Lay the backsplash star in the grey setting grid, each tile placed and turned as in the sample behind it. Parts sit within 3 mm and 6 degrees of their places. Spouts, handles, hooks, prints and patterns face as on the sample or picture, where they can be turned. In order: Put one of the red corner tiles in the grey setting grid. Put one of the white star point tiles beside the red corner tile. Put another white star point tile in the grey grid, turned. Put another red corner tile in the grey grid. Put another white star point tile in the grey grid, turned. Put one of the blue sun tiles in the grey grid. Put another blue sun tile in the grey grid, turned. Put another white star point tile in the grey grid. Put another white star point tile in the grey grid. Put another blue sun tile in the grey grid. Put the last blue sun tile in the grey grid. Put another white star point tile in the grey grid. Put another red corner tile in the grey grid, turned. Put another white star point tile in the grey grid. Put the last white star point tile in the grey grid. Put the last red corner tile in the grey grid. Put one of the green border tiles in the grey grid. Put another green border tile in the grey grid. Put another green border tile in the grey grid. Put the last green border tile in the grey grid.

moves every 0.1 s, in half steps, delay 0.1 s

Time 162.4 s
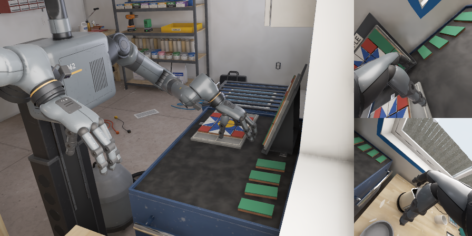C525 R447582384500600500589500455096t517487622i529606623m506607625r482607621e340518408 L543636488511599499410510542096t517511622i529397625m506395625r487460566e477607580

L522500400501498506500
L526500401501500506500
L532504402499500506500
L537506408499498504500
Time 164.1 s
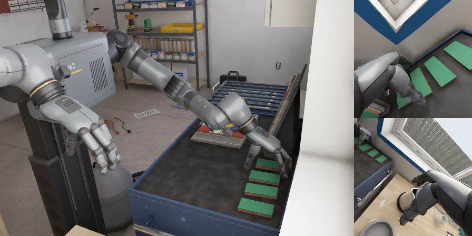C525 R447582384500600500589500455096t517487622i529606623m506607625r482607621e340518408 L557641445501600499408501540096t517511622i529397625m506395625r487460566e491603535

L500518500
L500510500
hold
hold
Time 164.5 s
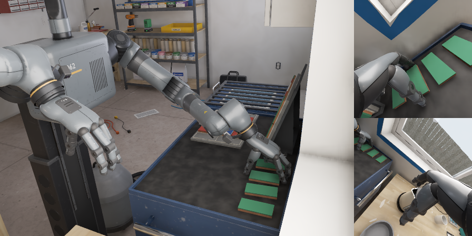C525 R447582384500600500589500455096t517487622i529606623m506607625r482607621e340518408 L557646445501600500408501540096t517511622i529397625m506395625r487460566e490604535

hold
Lt500490501i500504500m500505499
Li499510500m500510499
Li499510500m500511500
Lt500497501i500499500m500499501
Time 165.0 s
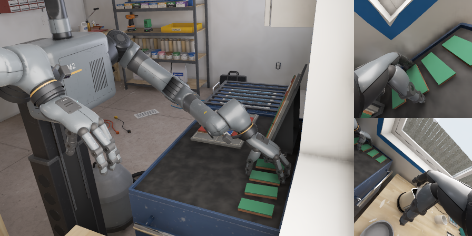C525 R447582384500600500589500455096t517487622i529606623m506607625r482607621e340518408 L557646445501600499408501540088t517506623i528402626m506401624r487460566e490604535

Lt500492502i500498501m500498501r500500498
Lt500489502i500501501m500500501r500500497
L500494500t500492502i500504501m500503500
L500484500t500493501i500506501m500505500r500500497
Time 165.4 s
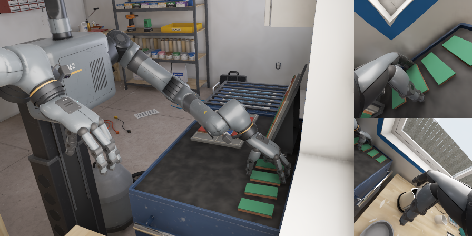C525 R447582384500600500589500455096t517487622i529606623m506607625r482607621e340518408 L557646445501600499408502540087t517503624i529399625m506399625r487460564e490604535

L499468504r500500497
L494454513m500504500
L485454537t501492501i500504501r500500497
L472464569502502500500
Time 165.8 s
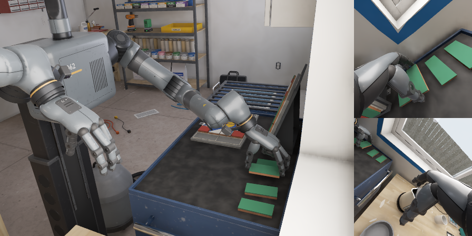C525 R447582384500600500589500455096t517487622i529606623m506607625r482607621e340518408 L556638447502600499408502540087t517504624i528400625m506400625r487460561e491603537

L463478592e489516593
L460490601502502500500r500499498e481516602
L462498603502502500500e470514599
L464500602e464508598
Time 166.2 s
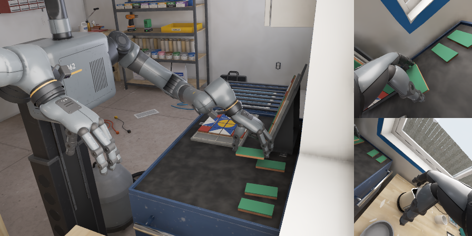C525 R447582385500600500589500455096t517487622i529606623m506607625r482607621e340518408 L548634466503600500409502542087t517504624i528400625m506400625r487459558e489606555

L468500602502502500500r500499499e462500597
L479502604502502498500e459492595
L495502606e459482591
L509504606502502500500
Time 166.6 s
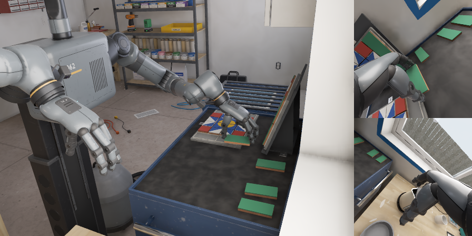C525 R447582384500600500589500455096t517487622i529606623m506607625r482607621e340518408 L543634489504600500410504543087t517504624i528400625m506400625r487458557e480607577

L521504604504502499500
L531504601
L535502598502502498500
L537502598
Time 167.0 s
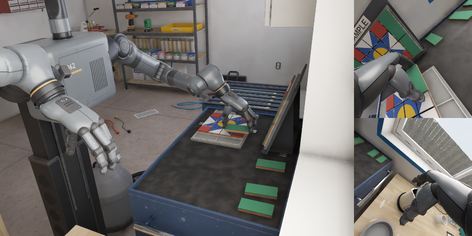C525 R447582385500600500589500455096t517487622i529606623m506607625r482607621e340517408 L548635512505600502410504544087t517504624i528400625m506400625r487458557e471601593

L537504600502502498500
L537504600
L537502600502500498500
L537502600502500498500e482462531
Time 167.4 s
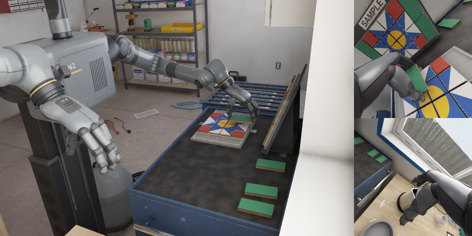C525 R447582385500600500589500455096t517487622i529606623m506607625r482607621e340517408 L556636534506600502411505545087t517504624i528400625m506400625r487458557e465593604

L534504592
L530506579502502498500
L523508559
L516510540502500500500
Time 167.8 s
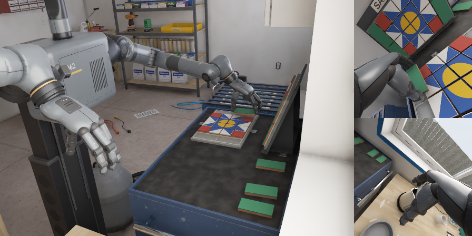C525 R447582385500600500589500455096t517487622i529606623m506607625r482607621e340518408 L563637553508600503411506546087t517504624i528400625m506400625r487458557e461586609

L507510523
hold
hold
L500498498
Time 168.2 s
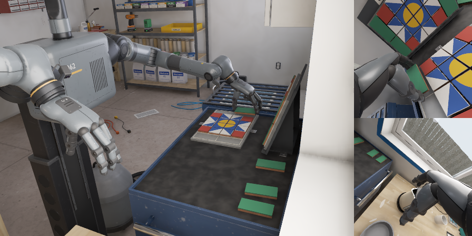C525 R447582385500600500589500455096t517487622i529606623m506607625r482607621e340518408 L565639557508600503411505546087t517504624i528400625m506400625r487458557e460585610

hold
L500504500
L496514503498500498500
L496518501i499506501m500503500r500499499
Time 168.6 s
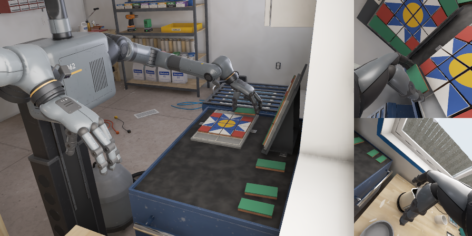C525 R447582384500600500589500455096t517487622i529606623m506607625r482607621e340518408 L565640557508600503411506546087t517504624i528400625m506400625r487458557e461586610

L496516501
L498510500
L496506499500498500500
L496502499498498500500
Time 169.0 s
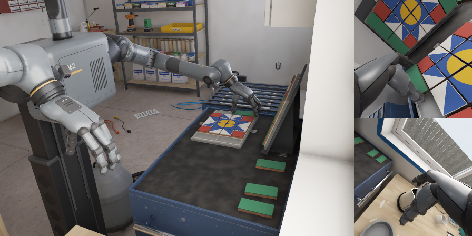C525 R447582385500600500589500455096t517487622i529606623m506607625r482607621e340518408 L564643557509600503411507545087t517504624i528401625m506400625r486457556e459587609

L496500501494498503500
L498502502495498507500
L502504502496500511500
L502504500495500509500
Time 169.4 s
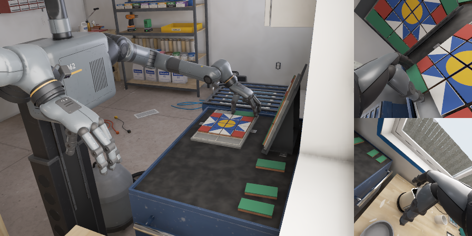C525 R447582385500600500589500455096t517487622i529606623m506607625r482607621e340518408 L564643557505600499410505544087t517504624i528400625m506400625r486457556e459587609

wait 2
Lt501494501i500504501m500502500
Lt500498500i500501500m500501500
Lt500501500i500499500m500499500
Lt500501500i500499500m500499500
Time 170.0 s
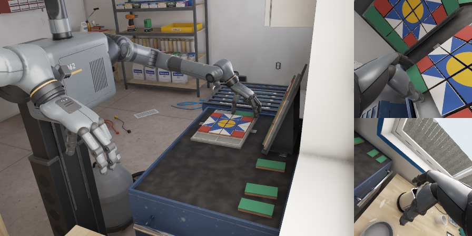C525 R447582385500600500589500455096t517487622i529606623m506607625r482607621e340518408 L564644557502600498410503544088t517505623i528400625m506400624r486457556e461587609

Lt500502500i500498500m500498500
Lt500502500i500498500m500497500
Lt500506499i500496499m500495500r500501502
Li500498499m500497500r500501505
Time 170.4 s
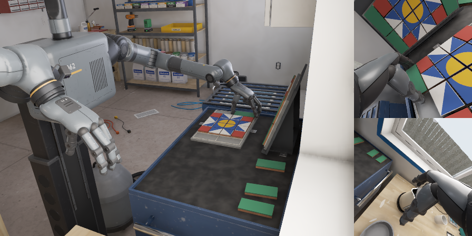C525 R447582384500600500589500455096t517487622i529606623m506607625r482607621e340518408 L564644557502600498410503544094t516507623i529397625m506397624r486457556e461587609

Lr500503507
Lr500502507
Lr500501505
L500492500r500500503
